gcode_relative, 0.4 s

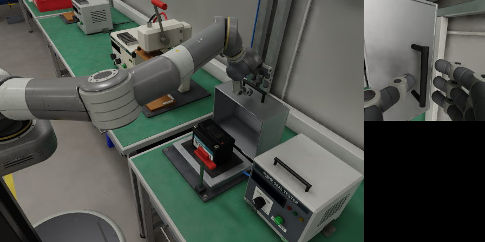R 824 -193 300, 60 0 -80, 80 -1 60, 29, tips 0 -28 176, 30 25 178, 0 25 178, -30 25 178. Camera 152 -762 810, 42 65 -63, 84 -54 1

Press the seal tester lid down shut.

G91 G1 X3.5 Y0.1 Z-5.3 A0.0 B0.0 C0.0 S18.2
M100 (thumb) 0.0 10.9 -3.0
M100 (index) 0.0 -6.2 -1.0
M100 (middle) 0.0 -6.2 -1.0
M100 (ring) 0.0 -7.1 -1.0
